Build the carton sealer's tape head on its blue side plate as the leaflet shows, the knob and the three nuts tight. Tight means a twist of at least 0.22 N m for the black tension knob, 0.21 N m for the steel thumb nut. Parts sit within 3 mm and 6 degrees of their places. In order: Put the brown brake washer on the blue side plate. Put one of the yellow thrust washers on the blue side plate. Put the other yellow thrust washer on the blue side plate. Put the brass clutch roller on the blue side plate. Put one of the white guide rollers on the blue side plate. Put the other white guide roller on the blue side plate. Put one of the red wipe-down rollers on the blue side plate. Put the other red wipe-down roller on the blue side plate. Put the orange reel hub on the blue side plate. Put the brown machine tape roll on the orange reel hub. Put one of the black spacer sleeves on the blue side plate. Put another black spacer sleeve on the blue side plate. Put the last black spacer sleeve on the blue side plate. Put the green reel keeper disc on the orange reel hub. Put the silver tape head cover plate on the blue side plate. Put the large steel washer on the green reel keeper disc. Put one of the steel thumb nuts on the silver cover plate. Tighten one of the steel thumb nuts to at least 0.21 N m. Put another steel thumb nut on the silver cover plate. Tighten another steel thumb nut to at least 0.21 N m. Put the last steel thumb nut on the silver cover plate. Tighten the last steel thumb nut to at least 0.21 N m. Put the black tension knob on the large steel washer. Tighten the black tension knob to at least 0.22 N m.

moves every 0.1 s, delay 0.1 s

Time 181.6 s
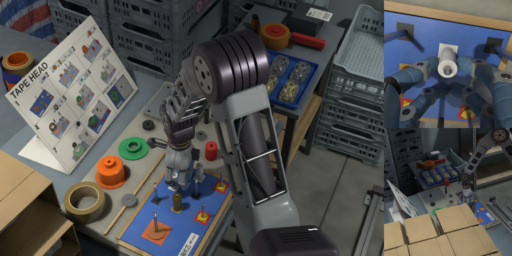C546 R493774466500600500529500596019t519482647i518517647m482508646r482492646e517634417

Rm500514500r500486500
Rt500497500i500504500
Rt500501500i500500501r500494500
Ri500499500
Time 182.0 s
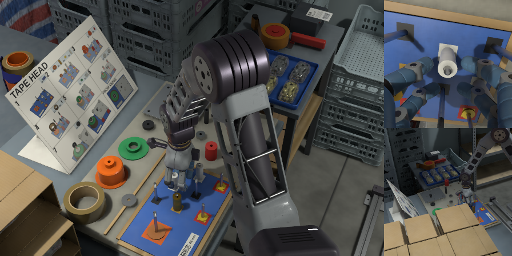C546 R493774466500600500529500596033t519475646i518524646m482520646r482480646e517634417

hold
R500499500
hold
R500499500
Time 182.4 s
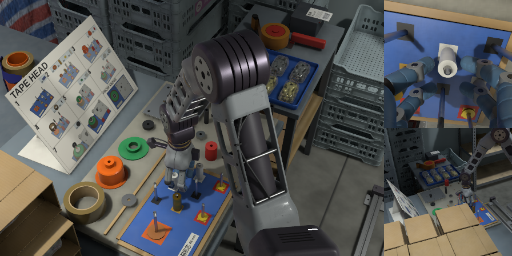C546 R493774466500600500529500596031t519476646i518523646m482522646r482477646e517634417

R500497500
R500493500
R500485500
R500475500
